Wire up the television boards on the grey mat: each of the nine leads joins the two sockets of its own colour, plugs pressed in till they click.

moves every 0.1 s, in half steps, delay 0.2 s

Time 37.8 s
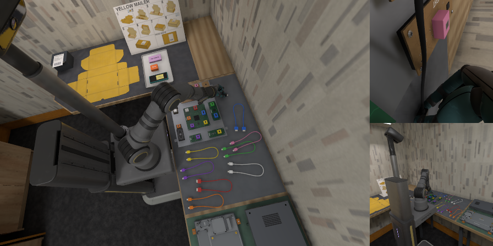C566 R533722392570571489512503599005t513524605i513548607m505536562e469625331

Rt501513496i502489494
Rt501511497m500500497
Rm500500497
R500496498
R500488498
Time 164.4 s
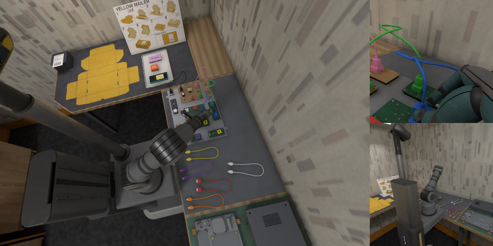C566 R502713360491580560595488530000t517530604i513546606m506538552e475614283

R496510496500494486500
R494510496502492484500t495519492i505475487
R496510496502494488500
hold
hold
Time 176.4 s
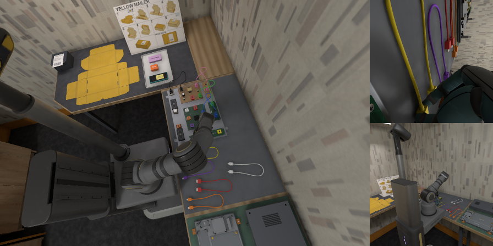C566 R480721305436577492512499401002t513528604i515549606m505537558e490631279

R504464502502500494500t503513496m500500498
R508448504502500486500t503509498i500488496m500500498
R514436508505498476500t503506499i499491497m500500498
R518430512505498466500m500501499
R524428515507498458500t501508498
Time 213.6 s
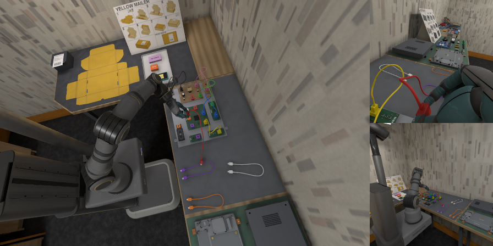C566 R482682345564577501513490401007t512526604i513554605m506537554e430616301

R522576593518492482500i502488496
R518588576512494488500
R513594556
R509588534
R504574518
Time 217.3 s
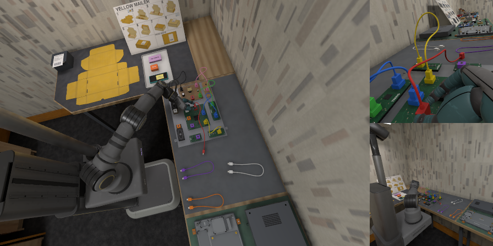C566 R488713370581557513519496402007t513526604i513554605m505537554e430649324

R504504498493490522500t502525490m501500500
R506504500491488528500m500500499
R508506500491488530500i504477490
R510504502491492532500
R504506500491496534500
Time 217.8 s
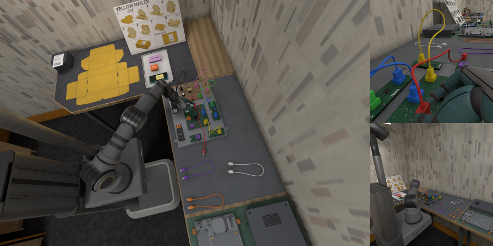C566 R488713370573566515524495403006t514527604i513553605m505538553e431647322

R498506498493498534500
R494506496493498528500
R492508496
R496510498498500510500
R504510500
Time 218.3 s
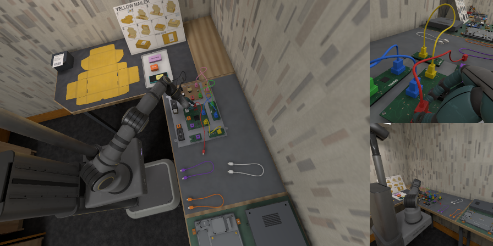C566 R488713370558580513528495404006t516527604i516553605m505538553e433646320

R508510500t498523490
hold
hold
hold
hold
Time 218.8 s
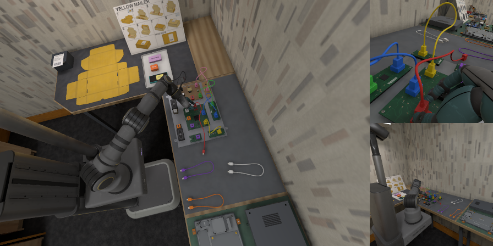C566 R488714370557581512528495404006t516527604i516553605m505538553e434646320

hold
R504510500502500502500t500529487i503471485
R504512500502502502500t500531485i503469483
R502514498504502504500
R496516498504502504500
R492518498504502504500
R492518498
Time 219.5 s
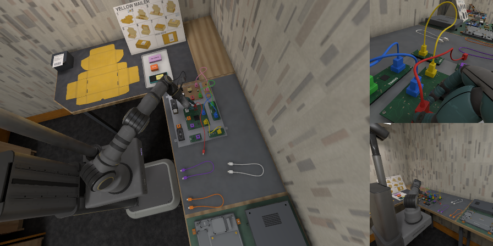C566 R488714370557581513527496404005t516527604i514553605m505538553e434647320

R498516500
R502516500
hold
R504514500
hold
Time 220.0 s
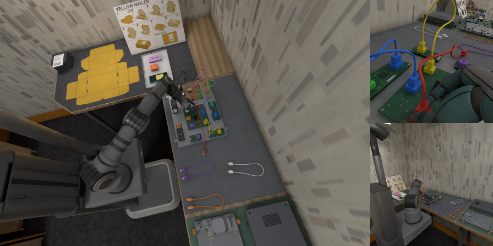C566 R488715370556581514526498403005t516527604i514553605m505538553e434647320

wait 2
R502504500500500500500t499516494i502483493
R500494498t501500500i500499500
R496490498t500499500i500501500
R492486496t500499500i500501500
R482480494t500499500i501501500
R472472491t500498500i501502500
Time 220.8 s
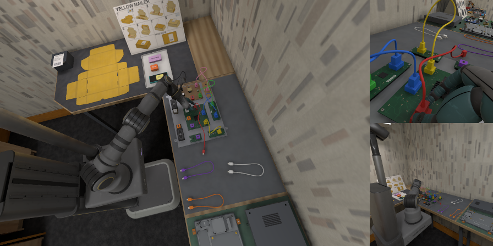C566 R488715370556582514526498403008t516525604i514555605m505538553e434646320

R468460487498498502500t499490500i500509500m500499504
R470448485496496504500t498491500i499508500m500500505
R480428481490490510500t498493500i499504500m500500505
R491408478484484516500t498497500i499501500m500500505
R501388474477478519500m500500504
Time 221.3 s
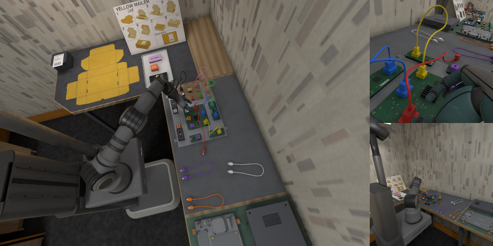C566 R483709369556582514527498404019t515518604i514562605m505537556e434639318

R507376470473474523500m500499504
R511372468471470527500
R515374462469470529500
R519390448469468529500
R526412435469468527500
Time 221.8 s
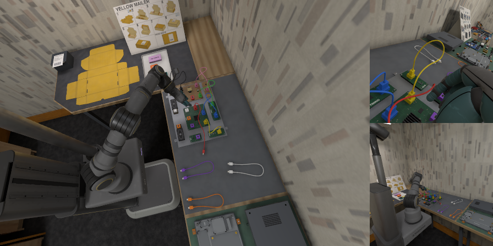C566 R482688364543590508542489410022t513515604i513563605m505536562e433626310

R532442413469468527500
R537466395469468527500
R541484381469470529500
R541492373469470529500
R543498371469470529500
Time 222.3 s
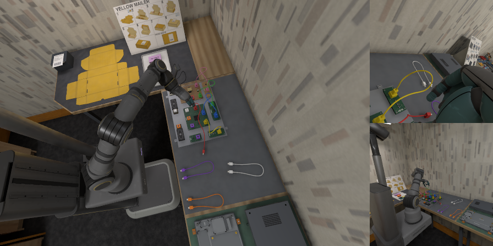C566 R486672350524597496563481424022t513515604i513563605m505536562e431615298

R541502373469468527500
R539518383469468527500
R535536397469468527500
R528564419469468529500
R522590439469468529500
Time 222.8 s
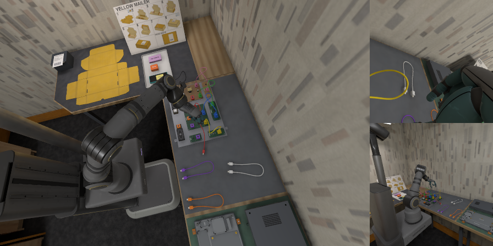C566 R494672325508597479581481444022t513515604i513563605m505536562e429608283

R517614454469468529500e552536495
R515626464469468529500
R513630470471470527500
R511626474475472523500
R507610478479478519500
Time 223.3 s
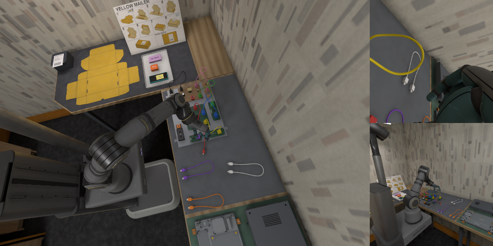C566 R498689312496591459594489466022t513515604i513563605m505536562e435611281

R504592484486484514500
R502566490492490508500
R502542494
R500522498
hold
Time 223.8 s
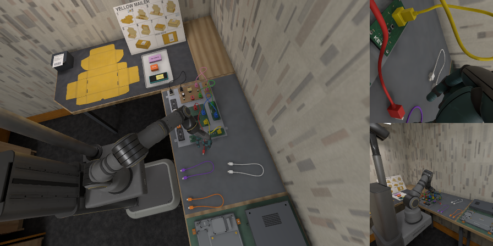C566 R499710308491584446598498481022t513515604i513563605m505536562e444621283

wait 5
R500500500
hold
hold
R498522496500502502500t500505500i500496500
R498540494498502502500
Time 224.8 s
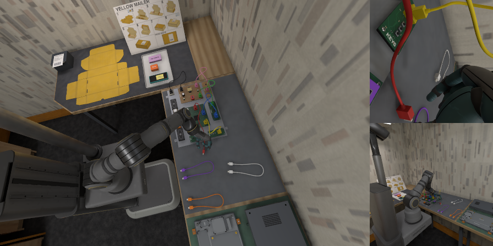C566 R499713308491583445598499482022t513515604i513563605m505536562e445623284

R498548492t500505500i500496500
R500540494t500504500i500496500
R500526496t500504500i500496500
Rt500504500i500496500
Rt500504500i500496500
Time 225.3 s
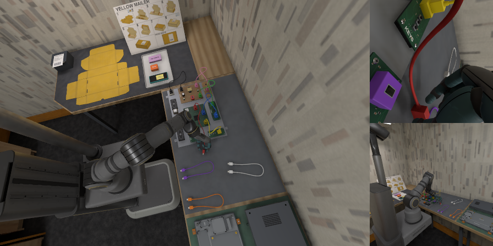C566 R499720307490583445598499481013t513521604i513558605m505536562e447626285

Rt500504500i500496500
Rt500504500i500495500
Rt499504500i500495500
Rt499504500i500495500
Rt499504500i500495500
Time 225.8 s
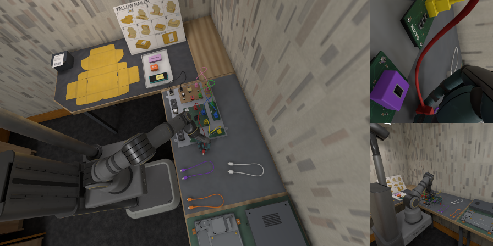C566 R499721307490583445598499481005t513527605i513552605m505536562e448627285

Rt500502500i500498500
Rt501505498i501495498
Rt501509496i501491496m500500498
Rt501512495i502488495m500500497
Rt501512496
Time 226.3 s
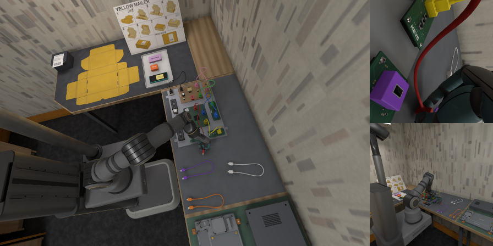C566 R499721307490583445598499481001t513529605i513549606m505536562e448627285

Rm500500497
Rm500500497
R500494498t502515495i503485494
R500488498t502516494m500500497
R500470500504500498500i503484493
R500448504506498496500m500500498
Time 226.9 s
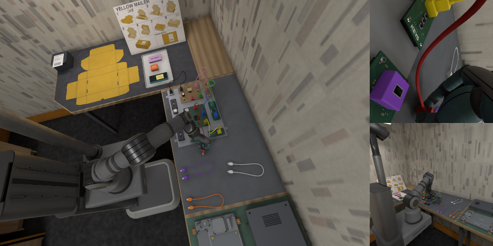C566 R499721307490583445598499481000t513530604i514548605m505537557e448627285

R498422508512496490500m500500498
R494398514520492487500
R493380520529490481500t505515495i498484493m500501498
R491368522535488479500
R491364524539486477500t507515495
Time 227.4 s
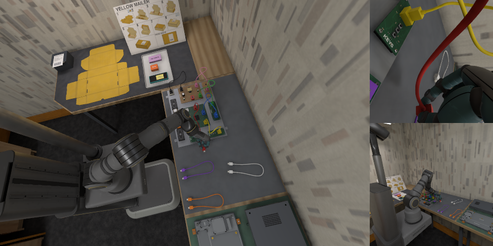C566 R499710308495586449598496483000t510531603i519547605m505537554e443619282

R489362526541486479500t508515494i496484492
R489370534542486481500
R489384544542486483500
R486410564544486485500t508516494i502485494
R484436584544486487500t504517493
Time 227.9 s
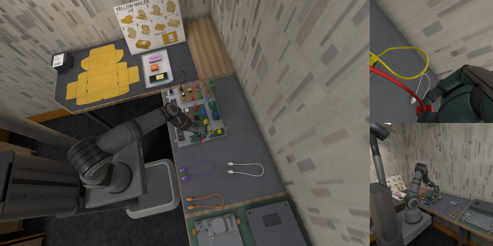C566 R498684314512596474598485490000t512530604i515548605m505538553e422603275

R481464604546484491500
R479482619546484493500t499516494i500484493
R479494625548484495500
R479498629548484497500e540514507
R479500631548484501500e548518509
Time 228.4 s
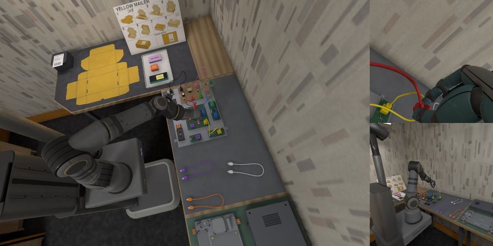C566 R495672332521598505598479494000t518530604i517548606m505538553e412599275

R479500633548482503500
R479502631548482505500
R479506629546482507500
R483518620546480509500
R485536606546480511500
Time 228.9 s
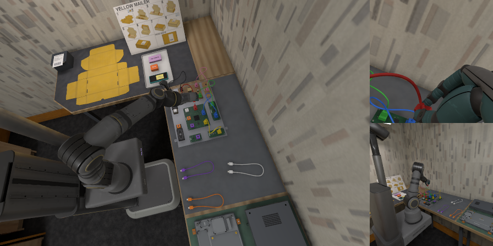C566 R490671359519591538598481498000t516530604i515548605m505538553e421602277

R490566584544480513500e584560516
R492596564542478517500e604584499
R495618546542478519500
R497626534540478519500
R499622526536480517500
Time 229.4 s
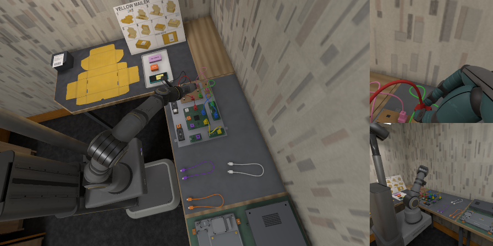C566 R487680381505576564599487506000t516530604i515548605m505538553e435612282

R499612520530484515500
R500594512522488511500
R500574506t500516494
R500552502t499516494i502483493
R500536498
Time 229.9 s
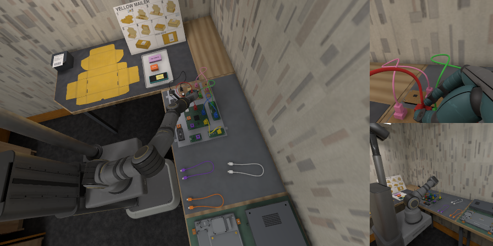C566 R486703387488560579598496517000t516530604i515548605m505538553e455638277

R502522498
hold
Rt505514495i492488495
R500500498
hold
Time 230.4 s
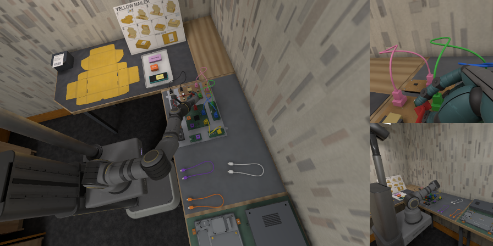C566 R486710387487558581598497519000t508534603i524544604m505538553e458647276

Rt508513495i498482492
hold
hold
hold
hold
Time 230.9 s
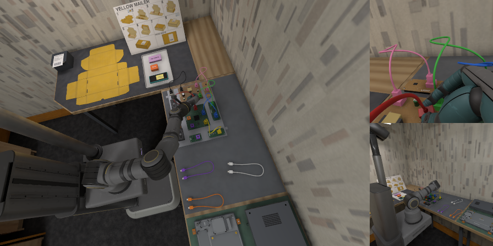C566 R486710387487558580598497519000t506532603i513548606m505538553e458647276

hold
hold
R500492498
R500480498t506515495i503483493
R500458496498502498500i503484493
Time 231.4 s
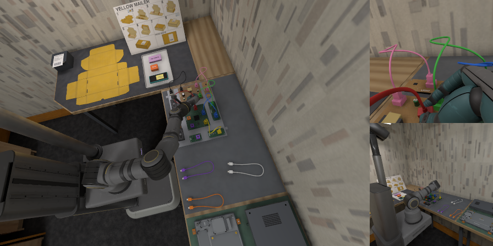C566 R486710387487558580598497519000t508531604i513548606m505538553e458647276

R500432492492506496500t506514496i503484494
R498404484484512490500i503485494e454388513
R497382478476518483500
R497368470470522481500t505514495
R497362464465524479500i501486494
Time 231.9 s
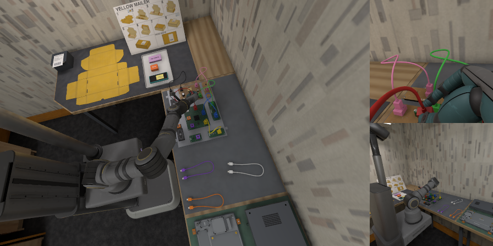C566 R486702386490561579599495516000t509530604i515548606m505538553e454637277

R497370450460524481500e363370521
R496388434458524483500e372398505
R496420410454522485500e388424487
R497450388452520489500
R499476370450518493500
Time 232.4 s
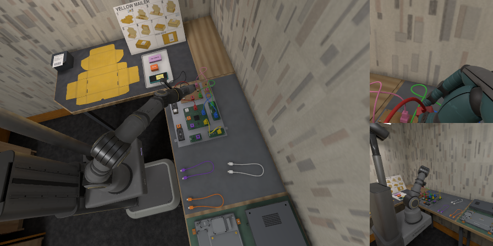C566 R486677378510577563599484503000t509531604i515547606m505538553e432609281

R500490360448518495500
R502496354448516497500
R502500354448514501500
R504500352448514503500
R504504356446512507500
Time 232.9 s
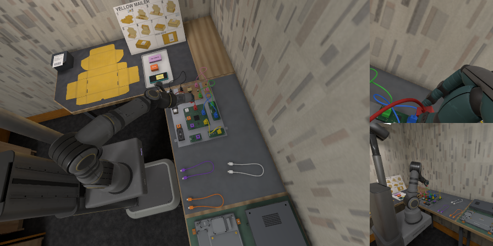C566 R486671353522592533598478497000t509531604i515547606m505538553e413599277

R503516364446512509500
R503534380448510513500
R505564402448508515500
R504592424448508517500
R505618446450506517500
